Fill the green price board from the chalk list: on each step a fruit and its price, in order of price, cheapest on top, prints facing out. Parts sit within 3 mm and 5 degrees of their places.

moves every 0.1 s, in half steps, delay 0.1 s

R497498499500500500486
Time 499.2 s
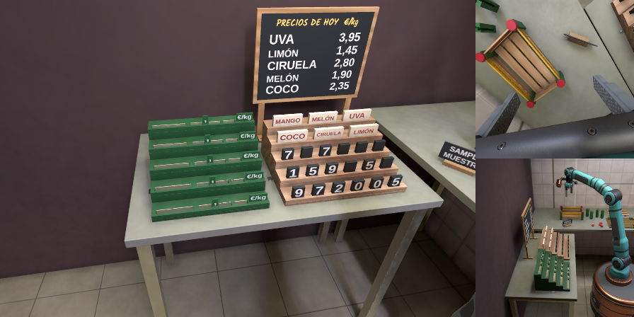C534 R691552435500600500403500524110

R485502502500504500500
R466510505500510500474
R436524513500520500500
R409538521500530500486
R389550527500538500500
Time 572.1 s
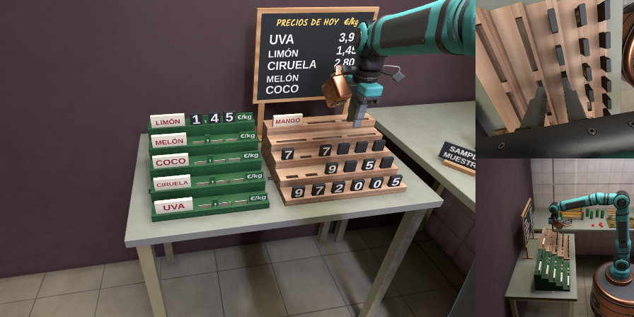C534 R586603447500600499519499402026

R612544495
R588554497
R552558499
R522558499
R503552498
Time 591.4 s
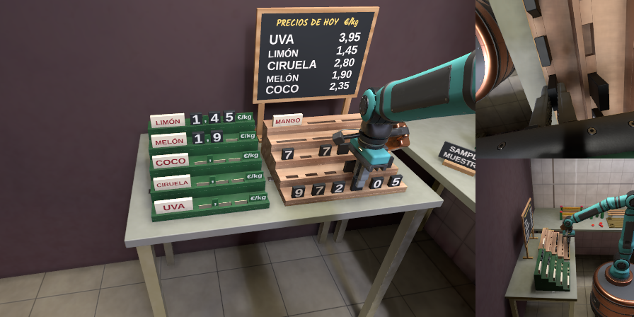C534 R583631415499600500481500598010

R447414511
R423416518
R399426524500500500500
R387436527
R380446528
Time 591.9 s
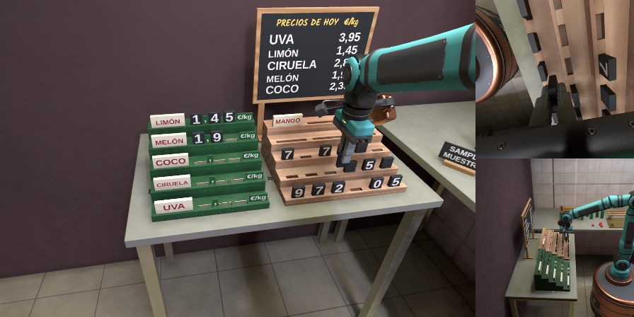C534 R568613418500600500481500598010

R376452528
R374456529
R372460530
R372464530
R372466530
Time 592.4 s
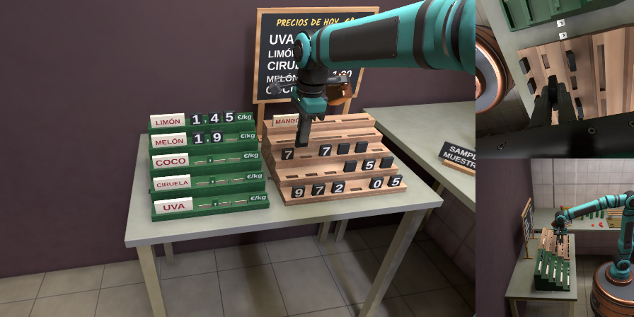C534 R540603425500600500481500598010

R372470530
R372472530
R372478530
R374484529
R392498524
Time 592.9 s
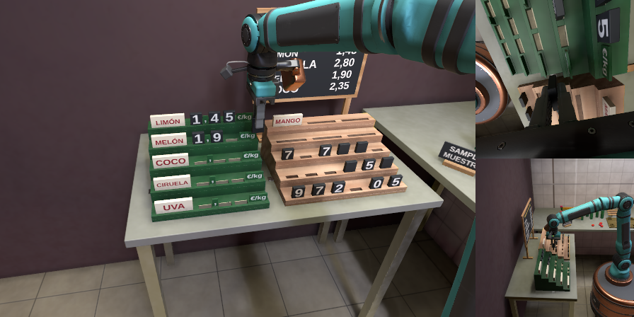C534 R513597432500600500481500598010

R417510519
R451526511
R477536504
R496538500
R501530497
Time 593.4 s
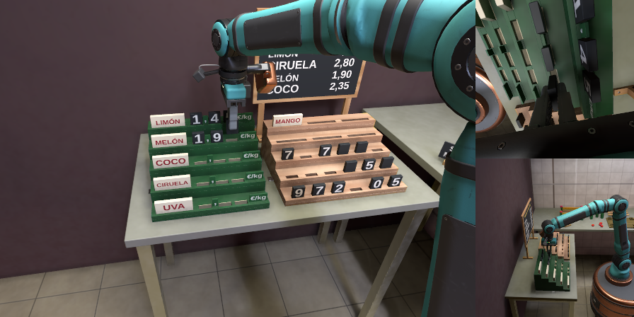C534 R496602436499600500481500598010

R502516499
R501508497
hold
hold
hold
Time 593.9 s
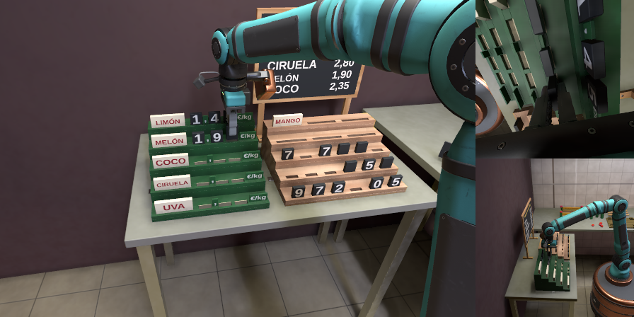C534 R496606436499600500481500598010

hold
R502500499
R502506499
R501510497
R501510497
R501510497502500499500
R502512499
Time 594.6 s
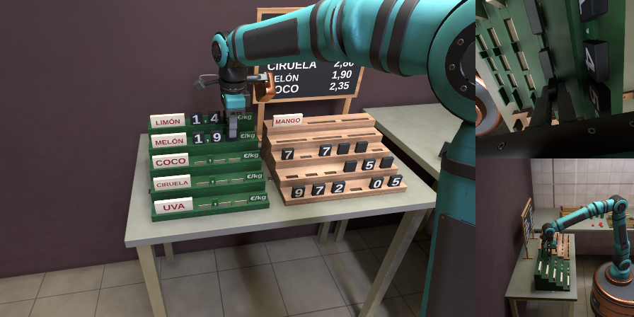C534 R496608436499600500481500598010

R501508497
hold
hold
hold
R502498499500500500516
hold
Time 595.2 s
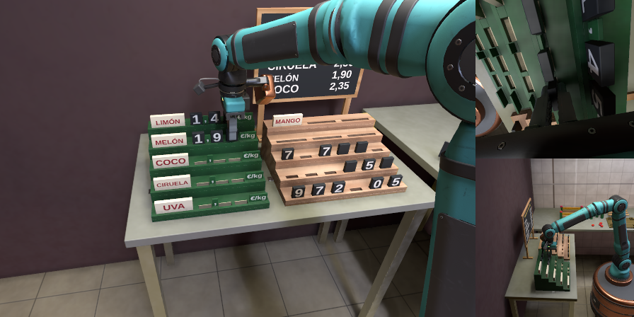C534 R496610436500600501481499598010

hold
hold
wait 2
R503478496
R503458496
R505448497
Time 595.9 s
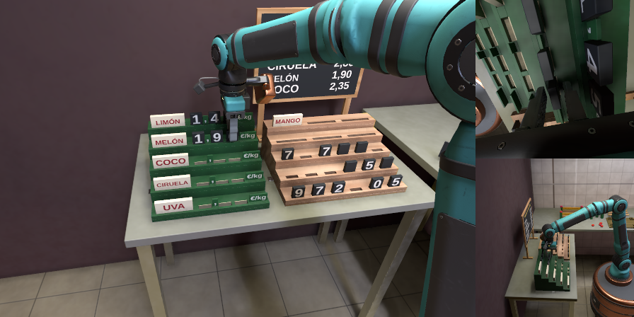C534 R496608436500600501481499598026

R511452499
R533464502
R561474503
R590484505
R610492505
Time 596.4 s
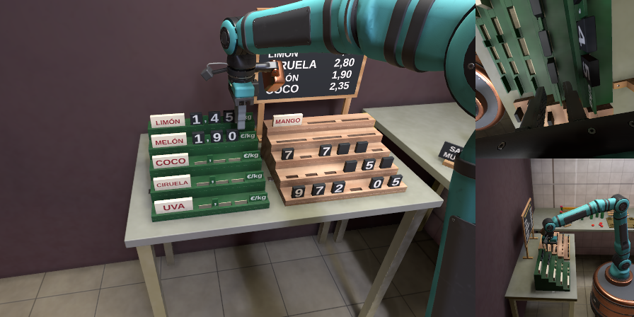C534 R503600437500600501481499598026

R626498508
R631502509500500500500
R633508508
R635510507
R635512507
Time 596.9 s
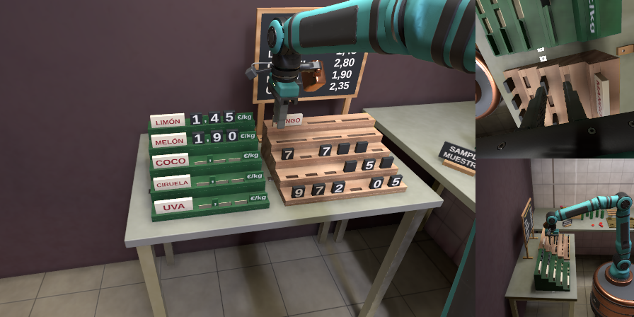C534 R531600439499600500481499598026

R636514509
R636516509
R636518509
R635520507
R633524508
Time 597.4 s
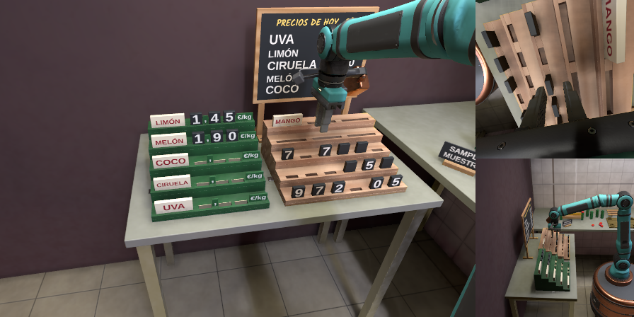C534 R562604441499600500481499598026

R627528507
R619530507
R600534506
R579538506
R548542503
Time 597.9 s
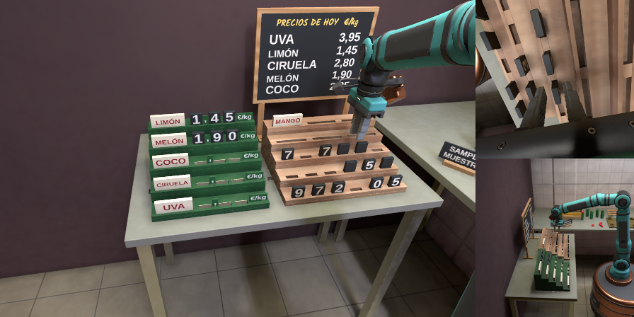C534 R588612443499600500481499598026

R523544501
R505542497
R501538497
R499524498
hold
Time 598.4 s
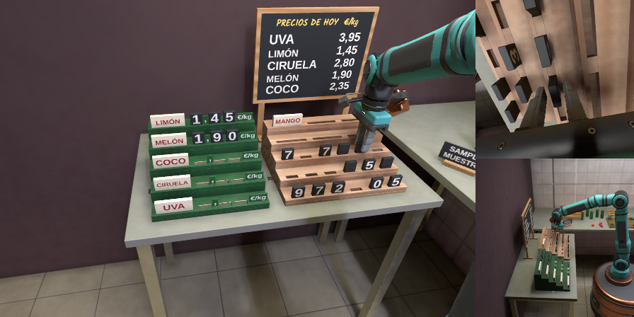C534 R592621443500600500481500598026

hold
hold
R501498497500500500474
hold
hold
hold
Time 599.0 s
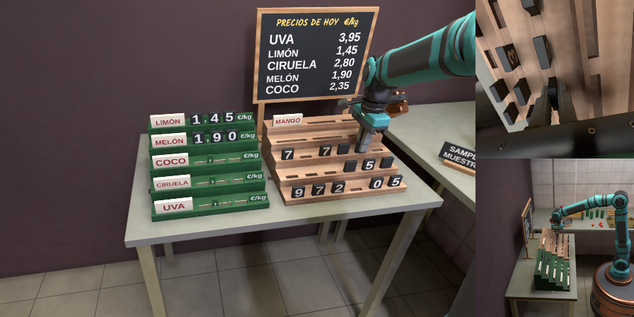C534 R592622444500600500481500598010

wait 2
R499482498
R499462498
R497440499
R492428498500496500500
R476426493500482500500
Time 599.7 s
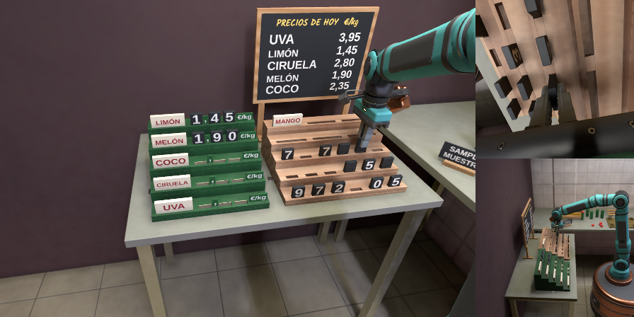C534 R592617444500600501481499598010

R456430490500466500500
R428440483500444500500
R406452479500428500500
R385466475499412503500
R374476472499404503500
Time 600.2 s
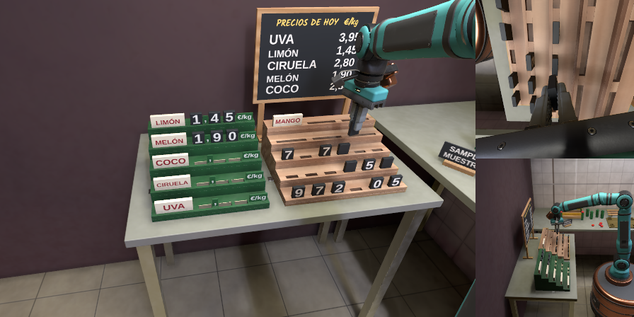C534 R580603441500600500452500587010

R369484470499400503500
R368488468501400502500
R369492470499398503500
R367496471499398503500
R367500471498398501500
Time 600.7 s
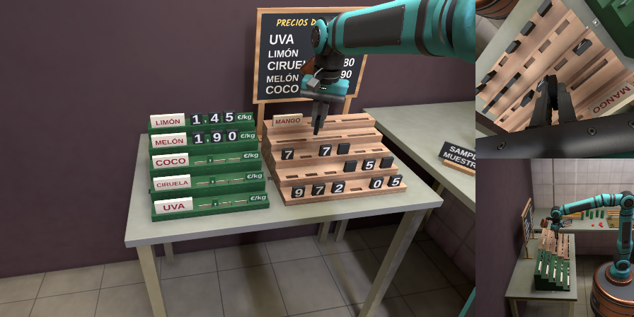C534 R551599435500600500404500528010

R367502471499398503500
R369502470499398503500
R369502470499398503500
R369504470499398503500
R367506471499398503500
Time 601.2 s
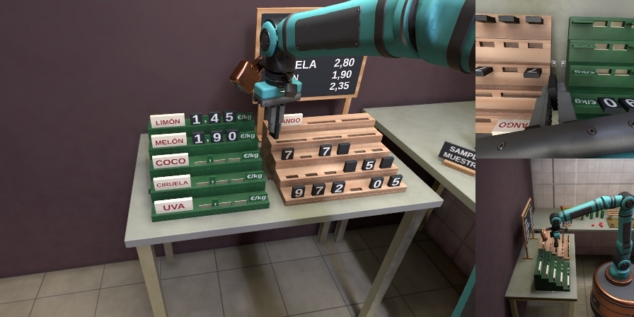C534 R521599429501600499414500450010

R368510473499400503500
R370512472498400501500
R373514473498402501500
R380520473498408501500
R398524477499422503500
